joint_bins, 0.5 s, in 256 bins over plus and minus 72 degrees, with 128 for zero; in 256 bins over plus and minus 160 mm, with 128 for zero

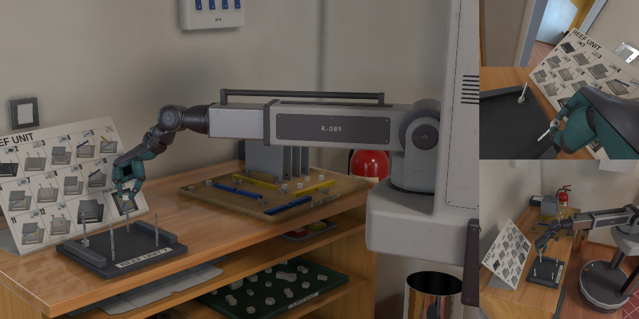R joints -9 89 120 10 -50 -2, 749 159 123, 1 15 -99, 98 17 3, 0, tips 16 36 121, 16 63 122, 7 33 70, -8 29 64, -17 31 57. Torso joints 684. Base. Camera -214 1448 627, 43 -86 -25, -90 -45 -1

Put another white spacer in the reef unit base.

128 125 128 129 131 127 0 128 128 128 128 128 128 128 128 128 128 128 128 128 128 128 128 128 128 128
